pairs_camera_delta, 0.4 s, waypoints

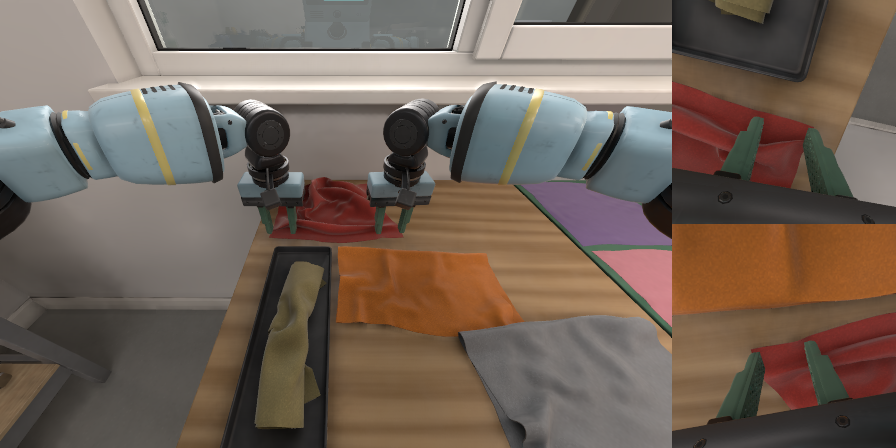R 116 6 496, -1 74 67, -100 4 -6, 40. L -117 6 498, -1 74 67, -100 -1 0, 40. Base. Head 0 42. Camera 1147, 0 -74 -67

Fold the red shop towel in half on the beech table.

R: position x=+4 y=+10 z=+11 rotation rx=+0.0 ry=-1.4 rz=-1.3 | L: position x=+0 y=+10 z=+9 rotation rx=+0.0 ry=+4.1 rz=+3.6 | base forward=+0 left=+0 turn_left=+0.0
